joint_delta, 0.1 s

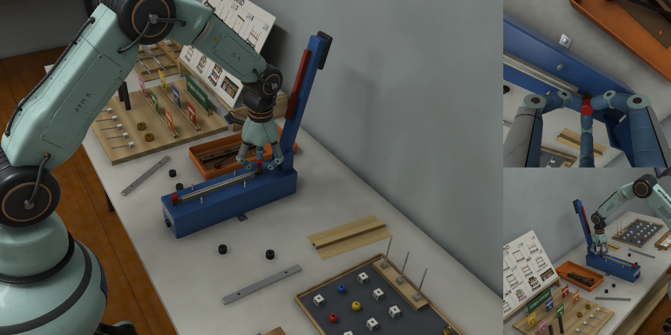R joints -7 33 94 -1 45 8, 512 64 100, 0 0 -100, 100 0 0, 13, tips 0 -15 132, 12 7 132, -13 7 131. Torso joints 268. Base. Camera 13 -769 863, 39 68 -62, 87 -49 0

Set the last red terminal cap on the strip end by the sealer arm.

R500504501500496500487t500505498i491495493m507496495
